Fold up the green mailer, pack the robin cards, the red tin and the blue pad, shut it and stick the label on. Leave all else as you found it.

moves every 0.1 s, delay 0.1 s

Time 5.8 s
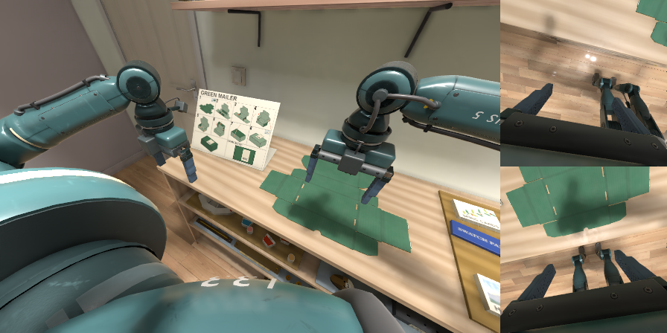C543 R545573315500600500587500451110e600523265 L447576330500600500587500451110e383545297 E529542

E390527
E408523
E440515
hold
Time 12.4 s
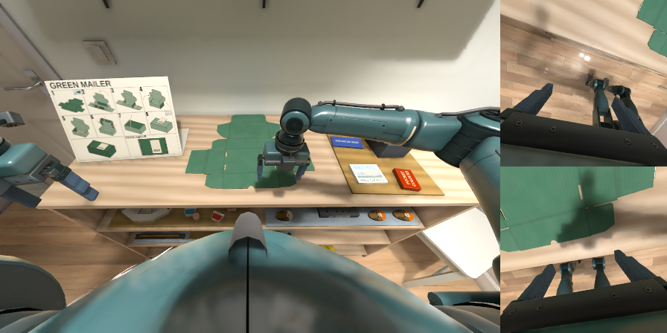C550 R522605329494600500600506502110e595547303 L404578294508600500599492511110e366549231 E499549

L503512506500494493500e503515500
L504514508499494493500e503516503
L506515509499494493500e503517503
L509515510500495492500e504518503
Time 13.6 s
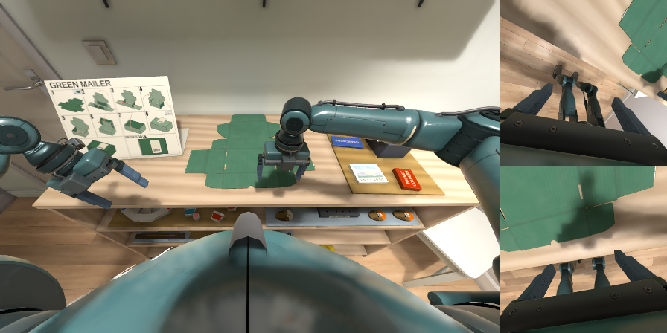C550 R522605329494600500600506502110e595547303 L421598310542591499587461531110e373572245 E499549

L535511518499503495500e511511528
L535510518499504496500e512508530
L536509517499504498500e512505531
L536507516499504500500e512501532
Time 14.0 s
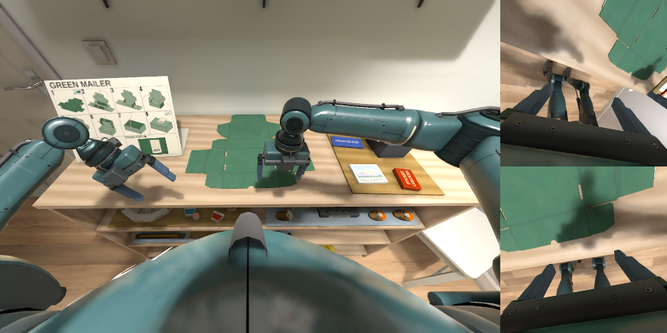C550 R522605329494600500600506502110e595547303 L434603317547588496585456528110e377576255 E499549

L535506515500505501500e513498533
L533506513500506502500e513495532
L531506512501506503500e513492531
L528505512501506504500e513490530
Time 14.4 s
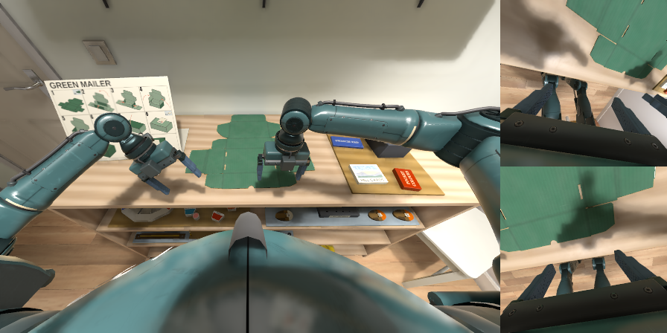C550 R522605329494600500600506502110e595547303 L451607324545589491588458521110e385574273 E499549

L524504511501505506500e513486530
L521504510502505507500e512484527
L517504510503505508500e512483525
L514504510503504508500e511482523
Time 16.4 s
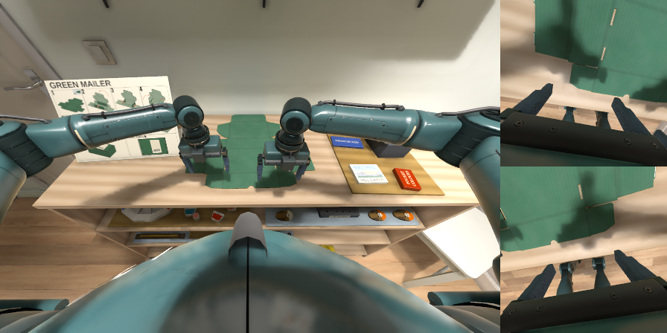C550 R522605329494600500600506502110e595547303 L464611340506600500600494502110e400549299 E499549

R520523520 L501525505
R524528524 L501530506
R523527523 L501527505
R523527522 L501517503
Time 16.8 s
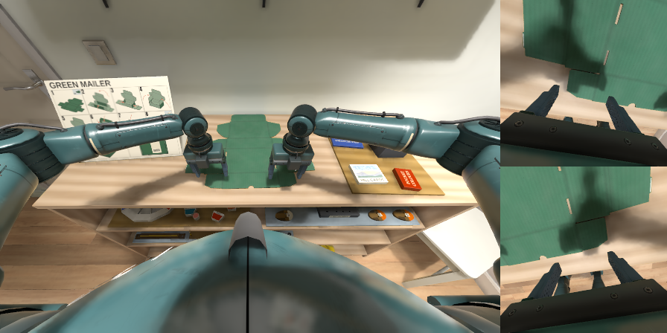C550 R530614337494600500600506502082e598550301 L465621342506600500600494502083e401553300 E499550

R521525521 L501506501
R514516513
hold
R500500500
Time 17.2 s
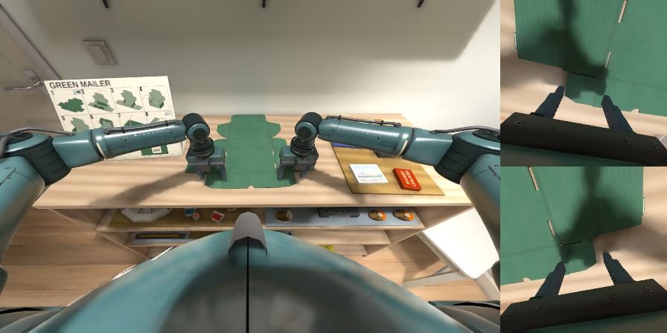C550 R537623344494600500600506502070e599554300 L465624342506600500600494502070e403555300 E499550

hold
R500500501 L499500500
R499503503 L496504501
R498507505 L493509502
R497511503 L496513502
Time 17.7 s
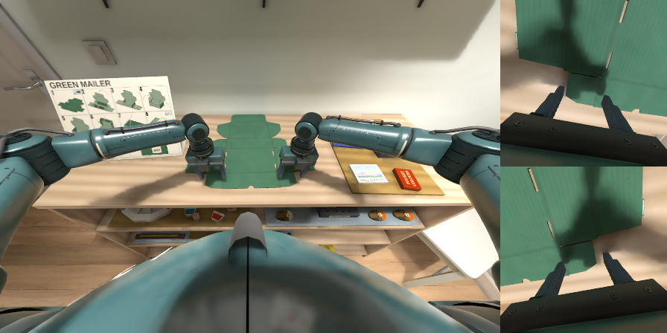C550 R537624345494600500600506502070e599554300 L464624343506600500600494502070e402555300 E499549

R496513501 L502514501
R491509500 L509509500
R487504500e490500506 L513503500
R488502499 L511501500
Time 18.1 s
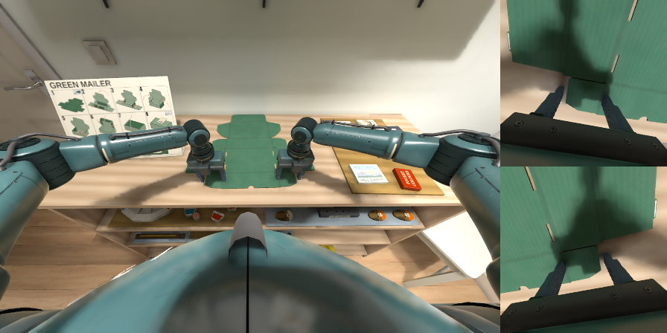C550 R535628346495600500600505502070e596557301 L464629343505600500600495502070e404558300 E499549

R491501499 L508500500
R491497499 L508495500
R491491499 L509490500e500493502
R489485500500500502500 L510484500500501497500
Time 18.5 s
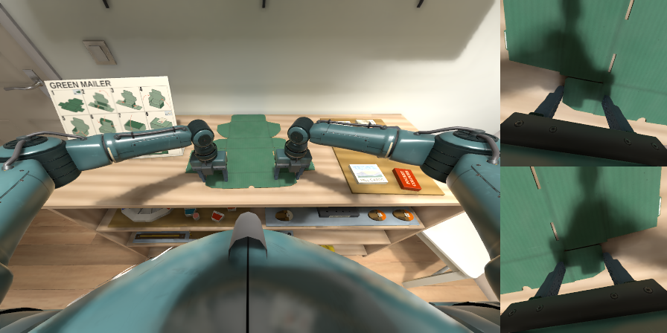C550 R534627346496600500600504502071e595556302 L465629343503600500600497503071e405558301 E499549

R487481499 L513481499
R484480499500499504500 L516480499500501495500
R481482498500499506488 L519481499500501493488
R480486499500499509500 L520485499500501491500
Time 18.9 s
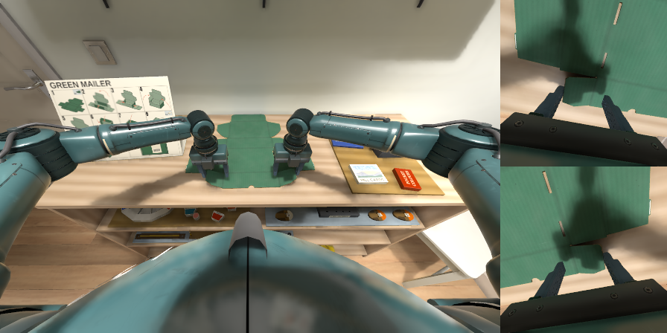C550 R532620346496600500600504501071e594553303 L467621344504600500600496503071e405554302 E499549

R479490499499499512480 L521491499500502488484
R477498498499499513500 L522499499499502487500
R477506498499499513490 L522506499499501488490
R478513499499499513500 L522512499499501488500
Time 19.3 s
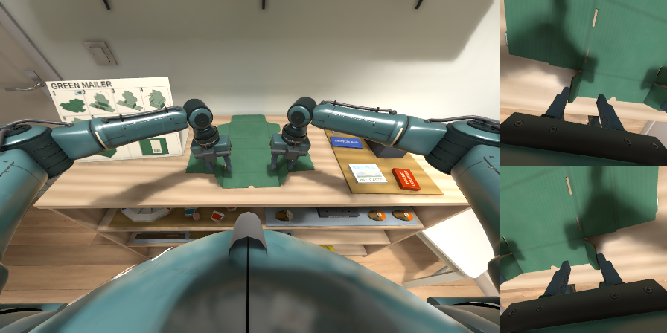C550 R526612347485599501599515501050e595552304 L474613345516599501599484503051e405553303 E499549

R481519499498499512500 L520518499498501488500
R483525499498499511500 L517523498498501489500
R486530499498499510500 L514528498498500491500
R492534499499500507500e501518494 L510532498498500493500
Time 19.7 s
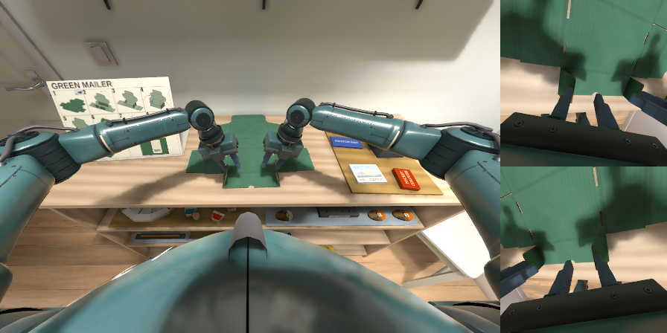C550 R516611347468595500595532502040e594555304 L484613346532595502595468502040e406557303 E499549

R499535500499501505500e502515494 L504534498498500495500
R492513501501500506500 L508514501501500494500
R495510498500499503500 L505509499501500496500
R497509498 L503506500500500498500
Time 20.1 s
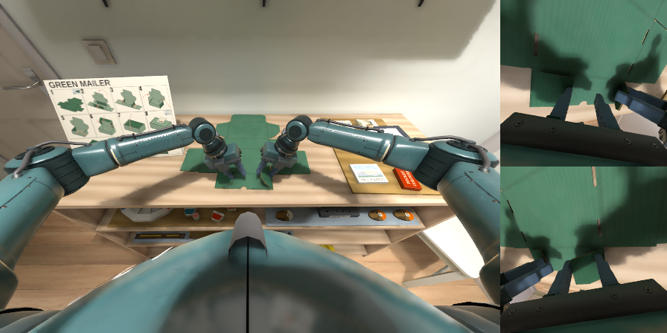C550 R513621346459591500591541502042e594561301 L487623344541591501591459502042e406563300 E499550

R498508498 L501504501
R500502498499500497500 L500497501499500503500
R503495499499500493487 L496491501500500508488e504486508
R512489499500499488500 L487487500500500513500
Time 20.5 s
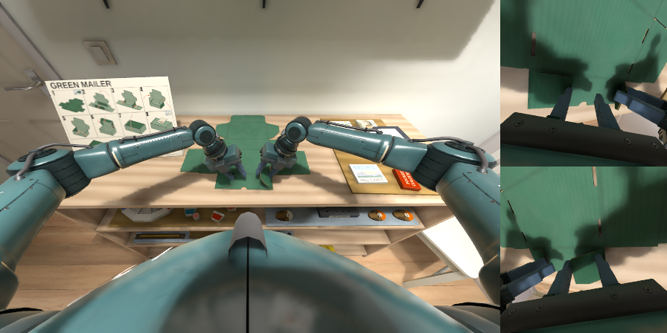C550 R512622346461592500592539501042e593561301 L487624344540592500592460502041e407564300 E499549

R520487500500499484479 L479488499500500516482
R524492501500500483500 L475493500500500517500
R525498502500500484500 L475498501500500517500
R522502503501500485500 L478503502500500516500
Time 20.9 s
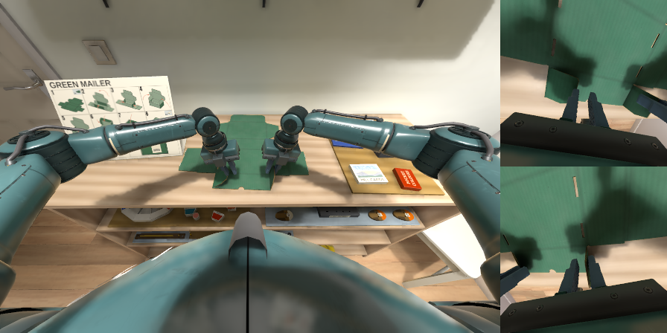C550 R520618345482598500598518502018e592555304 L480619344519598500598481502018e408556303 E499549

R517504504501500486500 L482505503500500514500
R509503503 L490504503500500508500
R503501501500500497500
R501500500
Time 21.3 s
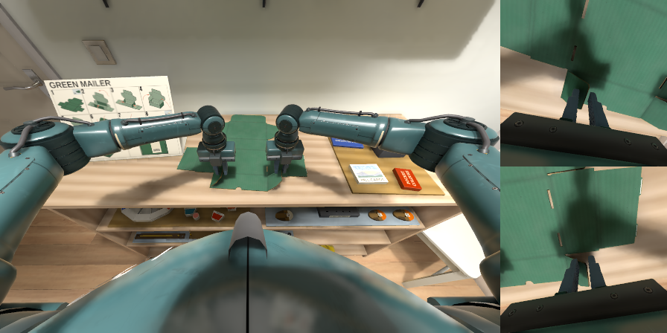C550 R527619346500600500600500502018e589552306 L472620345500600500600500502018e411553305 E499550

hold
hold
hold
L500501499
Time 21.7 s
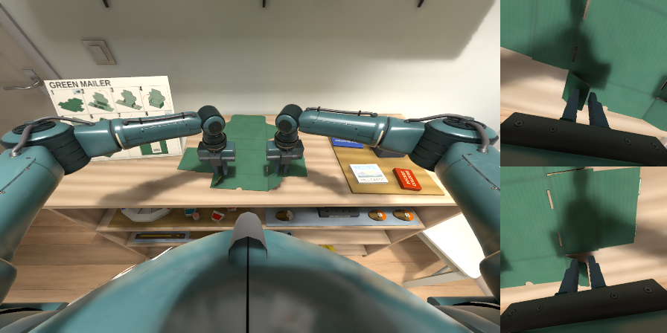C550 R527619346501600500600499502018e589552306 L472620345500600500600500502018e411553305 E499549

L501501499
hold
hold
L500501500
hold
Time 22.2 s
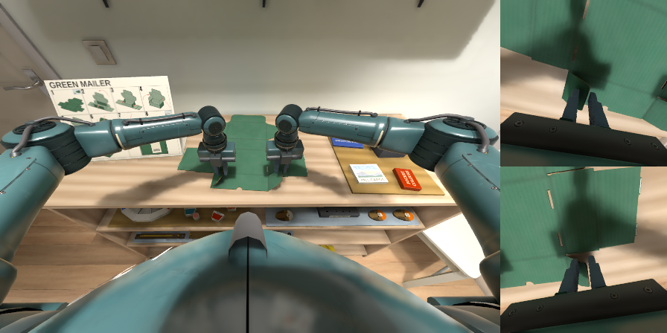C550 R527619346501600500600499502018e589552306 L473620344500600500600500502018e411553305 E499549

R495501498500501500517 L495501501500502500500
R486501494500504500500e491499504 L486501502500504500500
R478501491500506500500e488499505 L480501502500505500500
R476500490500506501500 L478501502500506500500
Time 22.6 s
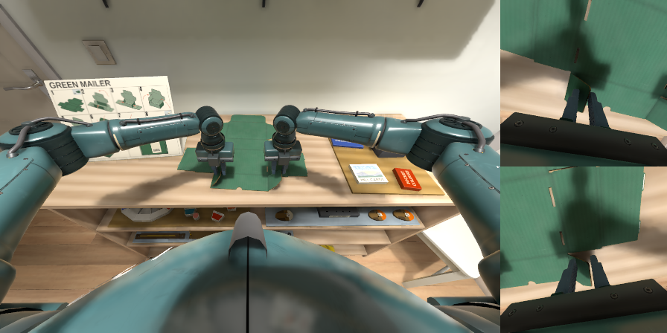C550 R524619345501600500600499499030e587552306 L470620345500600500600500499018e409553304 E499550

R482501492500504501500 L483501502500505500500
R491502496500502500500
L498500501500501500500
L500500500
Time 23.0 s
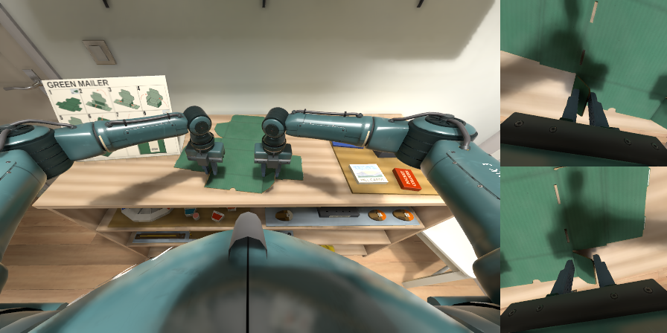C550 R518619342501600500600499493036e583552308 L463620345500600500600500493018e405553302 E499549

hold
R499502499500500501506 L499500500500500500497
R500500497500503502500 L491501502500503500500
R503498495500506502500 L483502504500506500500
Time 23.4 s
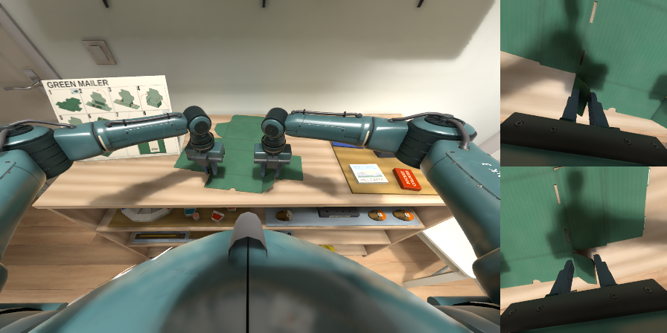C550 R517619342500600500600500493042e583552308 L463620345500600500600500492017e404552302 E499549

R503495492500505503500 L486502502500504500497
R500495490500502504500
R498496492500500503500 L499500500500500500497
R497498497
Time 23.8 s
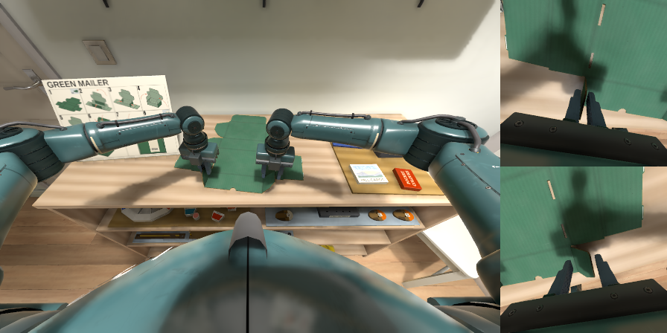C550 R518617339496600501599504486042e587553306 L458621346500600500599500487012e402552300 E499549

R496499501 L500500500500500500497
R495499501500500501500 L500500500
R493496501500500502500 L500500500500500500497
R490493501501500504500
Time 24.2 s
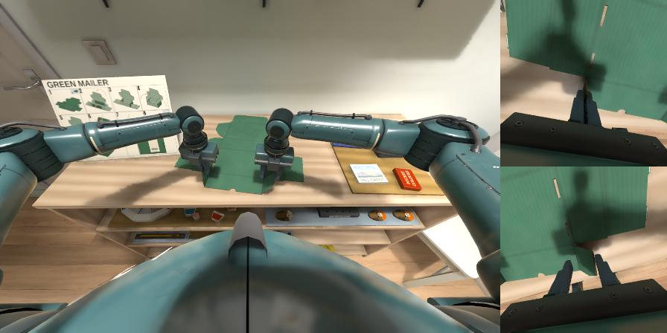C550 R516616338495600501599505487042e587553306 L458621346500600500599500487003e401552300 E499549

R488493502501500504500
R487494502501500504500 L500500500500500500507
R486495502501500506500
R485497502501500509500
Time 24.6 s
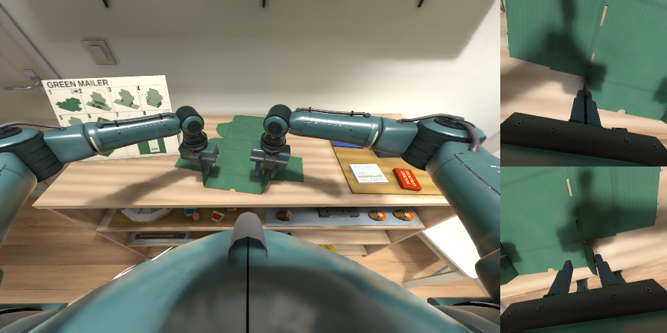C550 R511613339489599502598511487042e585553307 L458621346500600500599500487002e401552300 E499549

R482501502501500511500
R480505503501500513500e502509497
R480510503501500512500
R483515502501500510500
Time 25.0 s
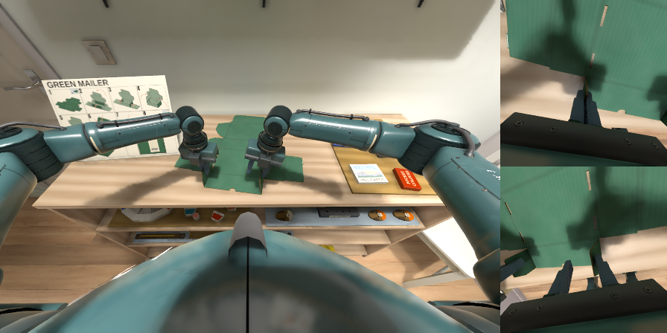C550 R503614340471596504595529487042e586557306 L458621346500600500599500487002e401552300 E499549

R486517501501500509500
R490518501501500507500
R494516501501500505500
R496512500501500504500
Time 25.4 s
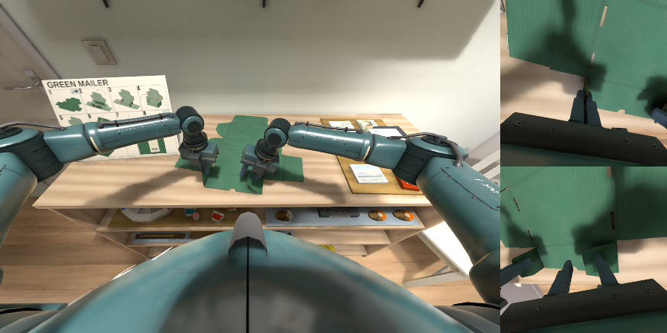C550 R498620341461592505591539487042e585562304 L458621346500600500599500487002e401552300 E499549

R498507500
R500503500500500500500
R502497500499500496500
R506491499499500492497
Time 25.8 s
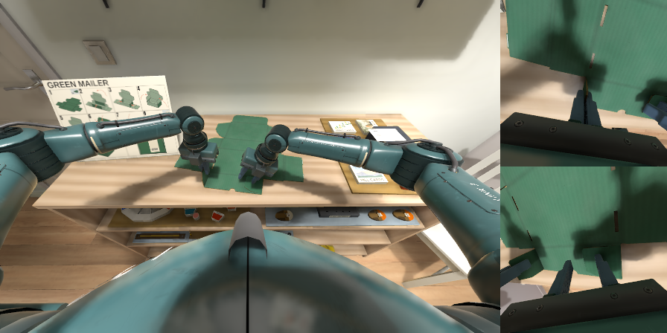C550 R497623341458591506590542488042e586564304 L458621346500600500599500487002e401552300 E499549

R512487498499500488500
R519487498498500484497
R523492498498500483500
R524497498498500483497
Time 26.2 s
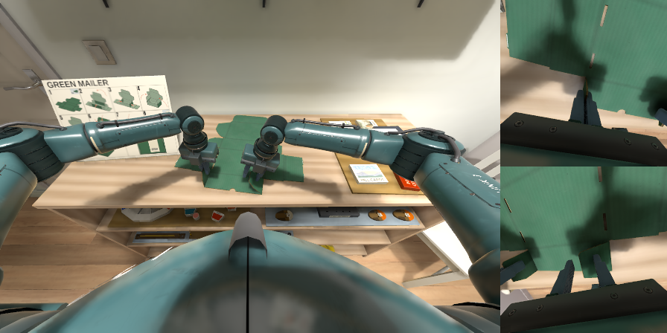C550 R503618340478597503597523487036e583557307 L458621346500600500599500487002e401552300 E499549

R521501499498500485500e492486506
R518504501498500486497e491490505
R511503501499500491500
R504501500499500497497
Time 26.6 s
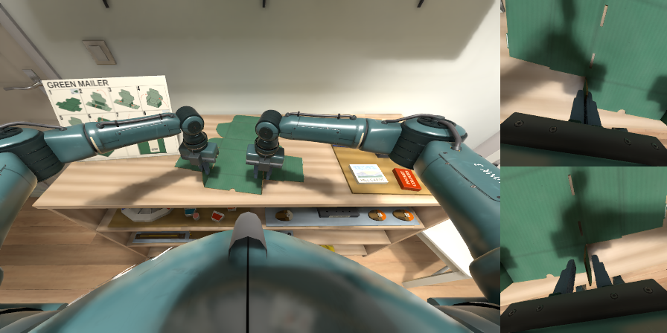C550 R511619340497600501599503487030e580553309 L458621346500600500599500487002e401552300 E499549

hold
R500500500500500500497
hold
R500500500500500500497
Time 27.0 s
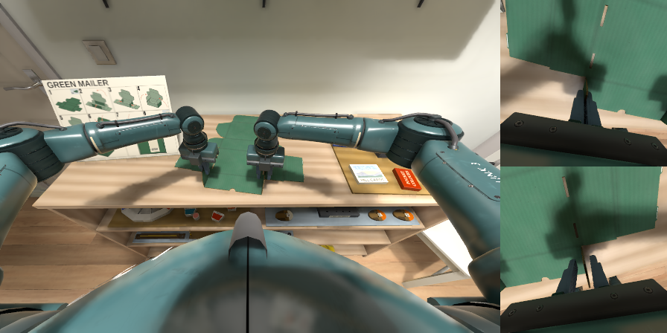C550 R512619340500600500599500487024e579553309 L458621346500600500599500487002e401552300 E499549

R500500500
R500500500500500500497
L500500501
hold
